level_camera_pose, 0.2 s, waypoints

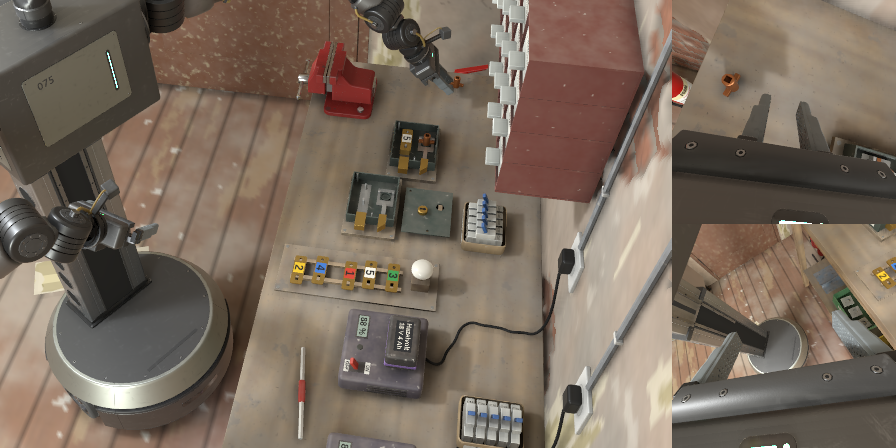R -391 1148 929, 23 66 72, 91 10 -39, 110. L 313 1356 1558, 65 76 -3, -5 0 -100, 32. Base. Camera 1431, 1 78 62, 100 -1 0
R402787482523566572591510461110 L578839639565576497495500400032 B500500500

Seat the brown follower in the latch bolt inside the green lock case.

L584839652567574498497500400032
